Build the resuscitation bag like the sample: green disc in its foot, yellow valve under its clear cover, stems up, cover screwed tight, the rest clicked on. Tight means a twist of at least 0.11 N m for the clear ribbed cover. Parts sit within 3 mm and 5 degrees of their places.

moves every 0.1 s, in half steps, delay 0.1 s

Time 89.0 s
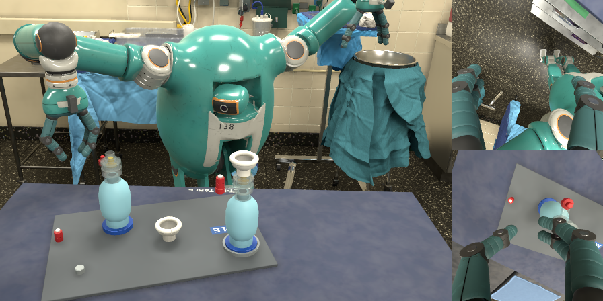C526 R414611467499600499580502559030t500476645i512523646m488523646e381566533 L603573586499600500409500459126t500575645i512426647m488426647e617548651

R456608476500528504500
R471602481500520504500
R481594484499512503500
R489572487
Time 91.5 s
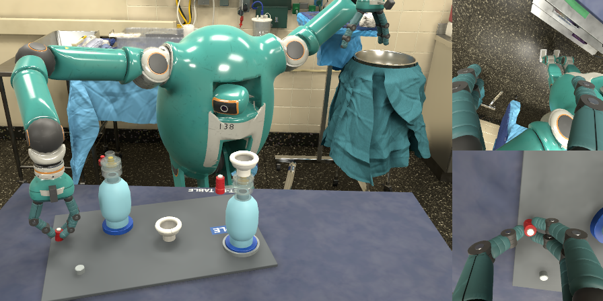C526 R402655460495600497592506539006t500489643i512514646m488510645e380576529 L603573586499600500409500459126t500575645i512426647m488426647e617548651

R505454507500496500500
R510434515502490499500i500484493
R515418522502484499500m500489495
R520406529501478497500
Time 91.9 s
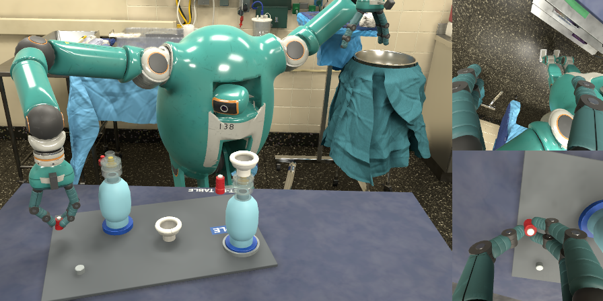C526 R404644463496600498590505544006t500489644i512514646m488510645e380569533 L603573586499600500409500459126t500575645i512426647m488426647e617548651

R528400534503474497500
R533404536503474497500t500517492i500483493m500488495
R539410541503474497500t500520489i500481491m500486493
R547418544503476497500t500519491i500481492m500486494
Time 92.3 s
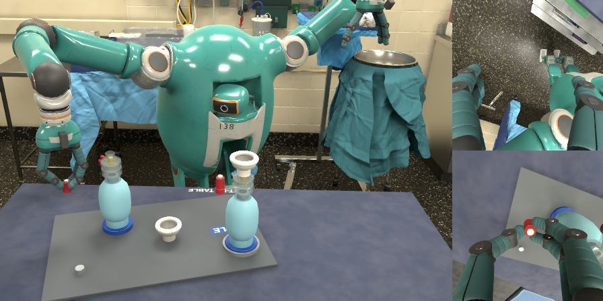C526 R410623470498600498580503560006t500489644i512514646m488510645e380560539 L603573586499600500409500459126t500575645i512426647m488426647e617548651

R554434546503480497500t500519490i500480491m500486493
R556454545503486497500t500522488i500478490m500484492e497500503
R551474538502492499500t500523487i500477489m500483492
R543492528t500521489i500479490m500485493
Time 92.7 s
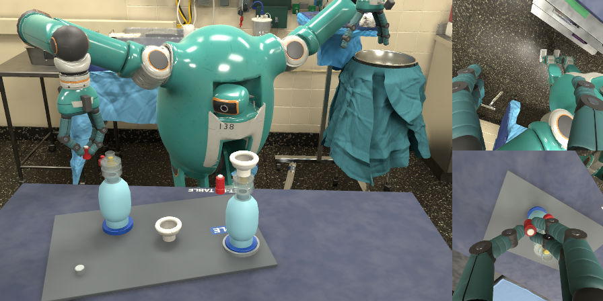C526 R422610480500600499572501570005t500489644i512513646m488510645e379559541 L603573586499600500409500459126t500575645i512426647m488426647e616547651

R529502519t500515493i500484493m500490496
R514502508
hold
Rm500489495
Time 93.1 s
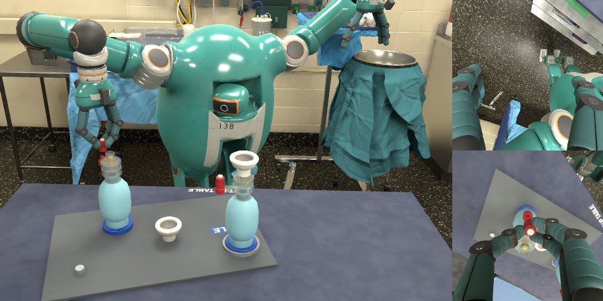C526 R427610483499600499571501570006t500489644i512513646m488510645e379559540 L603573586499600500409500459126t500575645i512426647m488426647e616547651

R500500500
R499502498504500499500
R495504498509500495500
R492508495512500493500
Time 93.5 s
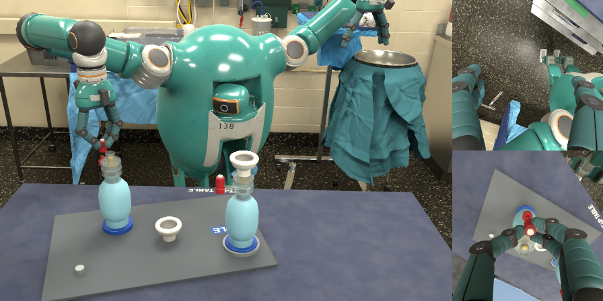C526 R427610483501600503571497570006t500489644i512513646m488510645e380560539 L603573586499600500409500459126t500575645i512426647m488426647e616547651

R494508496509500496500
R497510499504500499500
R500512500
R500512500
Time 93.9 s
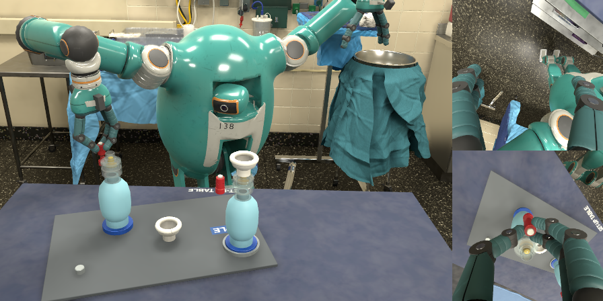C526 R426612482504600507571493570006t500489644i512513646m488510645e380561538 L603573586499600500409500459126t500575645i512426647m488426647e616547651

R500512500
R500512500
hold
R500498500t500519490i500480490m500486493
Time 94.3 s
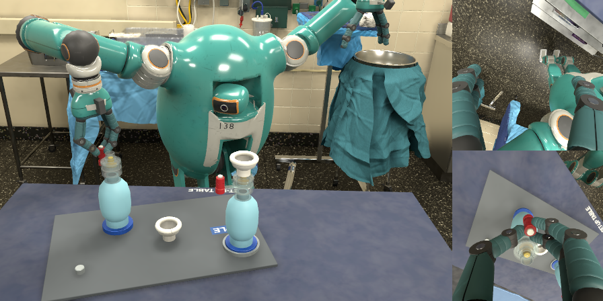C526 R426614483503600507571493570006t500489644i512513646m488510645e380561538 L603573586499600500409500459126t500575645i512426647m488426647e616547651

hold
Rt500520490
Ri500480491
hold
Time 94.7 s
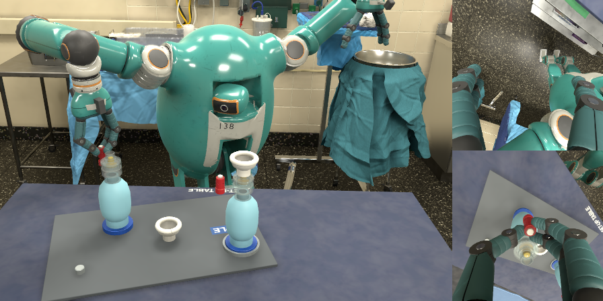C526 R426614483503600507571493570006t500489644i512513646m488509645e380561538 L603573586499600500409500459126t500575645i512426647m488426647e616547651

hold
R500508500m500486494
R500514500t500523488i500477489m500483492
R500518500t500525486i500475488m500481491
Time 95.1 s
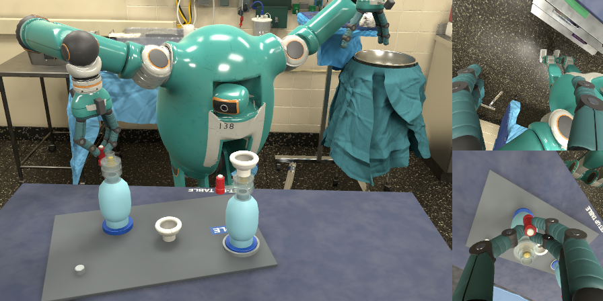C526 R426614483503600507571493570005t500489644i512513646m488509645e380561538 L603573586499600500409500459126t500575645i512426647m488426647e616547651

R499522498t500528483i500472486m500479489
R499526498t500531480i500470483m500477487
R499528498t500532479i500469482m500476486
Ri500468482m500475486
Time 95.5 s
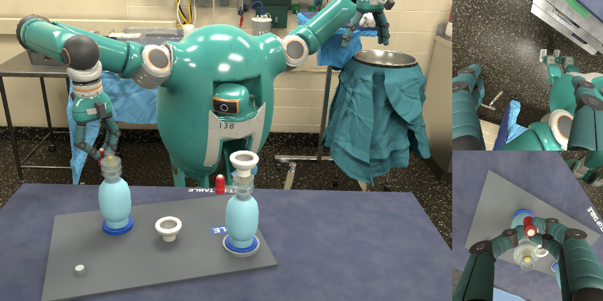C526 R426616483503600506571493570004t500490643i512513646m488509644e379561539 L603573586499600500409499459126t500575645i512426647m488426647e616547651

Rt500533477i500469484
R501510497
R501502497
R499500498
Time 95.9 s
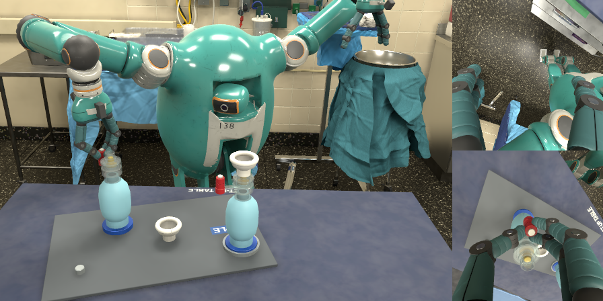C526 R426616483503600507571493570004t500491643i512514646m488509644e380561539 L603573586499600500409500459126t500575645i512426647m488426647e617547651

R500502500
hold
R500502500t500530480i500471485m500477487
Rt500525485i500477489m500481490
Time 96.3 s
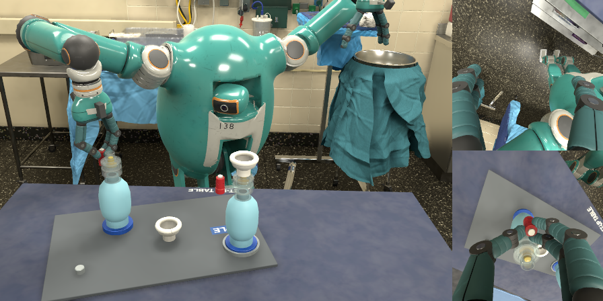C526 R426616483503600507571493570006t500490643i512515646m488510645e380561539 L603573586499600500409500459126t500575645i512426647m488426647e616547651

Rt500509496i500492497m500493497
R500500500t500499500i500501500m500501500
Rt500498500i500502500m500502500
Rt500497500i500503500m500503500
R500498500t500497500i500503500m500503500
R500490500t500485501i500512500m500516501
R501474497t500477502i500522500m500528501
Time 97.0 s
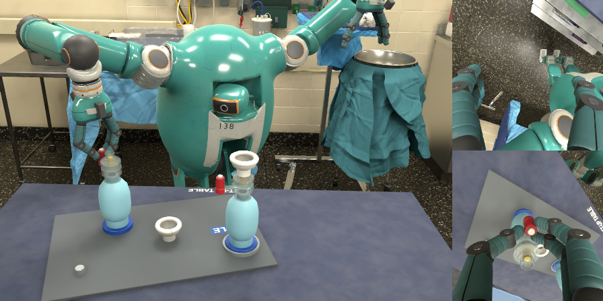C526 R426616483503600507571493570013t500486643i512518646m488513645e380561539 L603573586499600500409500459126t500575645i512426647m488426647e616547651

R506464493t500472502i500525500m500530501
R520472475498496501500i500517500m500520501
R540486454498490501500
R564508437497484503500
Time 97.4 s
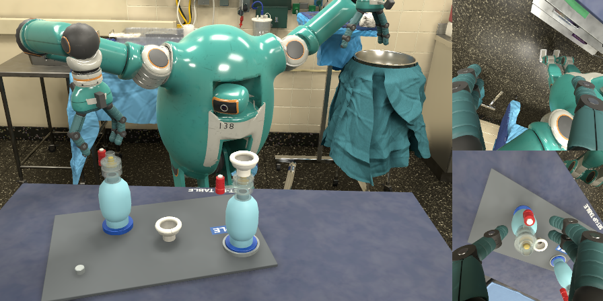C526 R429609479503600506570494571068t500458646i512542647m488542647e382568530 L603573586499600500409500459126t500575645i512426647m488426647e616547651

R579528433493480505500e561570402
R587550441493476503500e560546423
R585564452493478503500e553538443
R578580468493482503500
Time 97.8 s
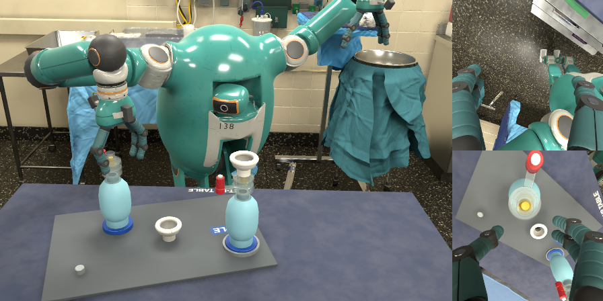C526 R445617466500600503558498581071t500456646i512543647m488544647e395581512 L603573585500600500409500459126t500575645i512426647m488426647e616547651

R572588481494488500500
R559586492497494499500
R549576498
R535562502
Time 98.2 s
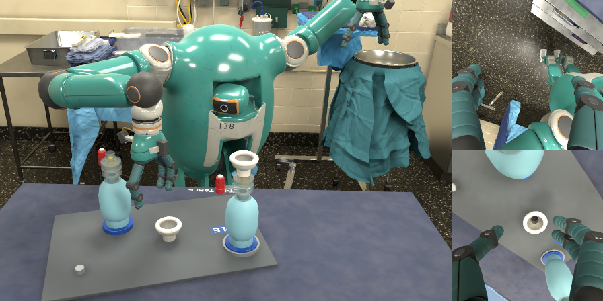C526 R459633462499600500552501586071t500456646i512543647m488544647e401588507 L603573586500600500409500459126t500575645i512426647m488426647e616547651

R525546503
R514526503
hold
hold
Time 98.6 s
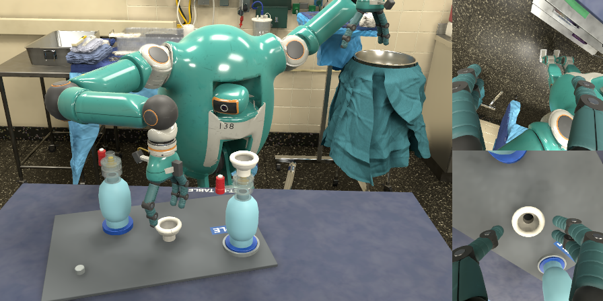C526 R464643462499600499552501586071t500456646i512544647m488544647e404593505 L603573586499600500409500459126t500575645i512426647m488426647e616547651

hold
R504516499
R507534495
R505538496
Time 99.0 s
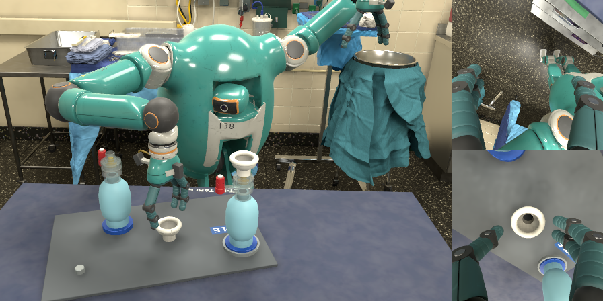C526 R465645462499600499552501586071t500456646i512544647m488544647e404594505 L603573586499600500409500459126t500575645i512426647m488426647e616547651

R501528497
R500516500
hold
hold
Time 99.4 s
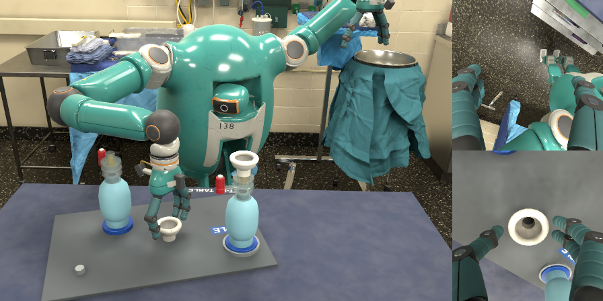C526 R465650462500600499552501586071t500456646i512544647m488544647e404597504 L603573586499600500409500459126t500575645i512426647m488426647e616547651

hold
Rt500508500i500492500m500492500
R503500501t500512500i500488500m500488500
Rt500512500i500488500m500488500
Rt500504499i500497499m500497499
Rt500515496i500489498m500490498
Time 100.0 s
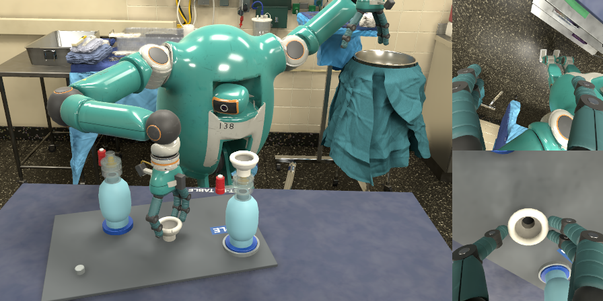C526 R466650462500600499552501586055t500463646i512536647m488535647e405597504 L603573586499600500409500459126t500575645i512426647m488426647e616547651

Rt500527491i500480495m500481495
Rt500532489i500475494m500476494
Ri500474494m500476494
R498490501t500532489i500472493m500473493
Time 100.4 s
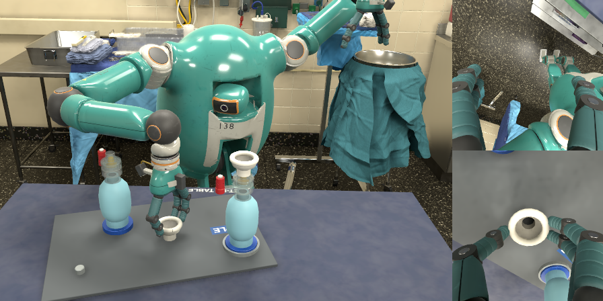C526 R466650462500600499552501586052t500466645i512536646m488535646e405597504 L603573586499600500409500459126t500575645i512426647m488426647e616547651

R496472501500502500500
R491448504500506500500
R479426508500510500500
R472408511500516500500
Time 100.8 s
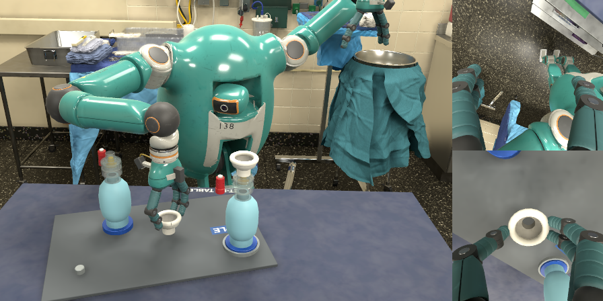C526 R464643462500600499554501584052t500466645i512535646m488535646e403592505 L603573586499600500409500459126t500575645i512426647m488426647e616547651

R467396515503520501500
R462392517503524501500
R457390517502526499500e477434524
R453394516500524500500e474428532
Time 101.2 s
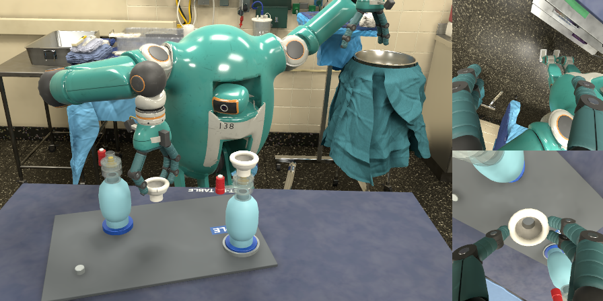C526 R457620466500600500567500574052t500466645i512535646m488535646e398580509 L603573586499600500409500459126t500575645i512426647m488426647e616547651

R445398519500520500500e474438533
R439416519502514499500e472458534
R433438520502508499500e468468538
R436466516
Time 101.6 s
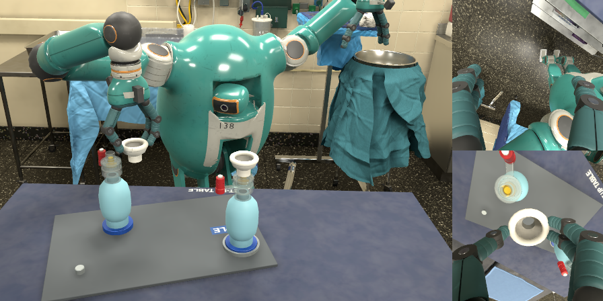C526 R444600470500600500576500565052t500466645i512535646m488535646e392570517 L603573586499600500409500459126t500575645i512426647m488426647e617547651

R444488515
R463502510501500502500
R484504504
hold
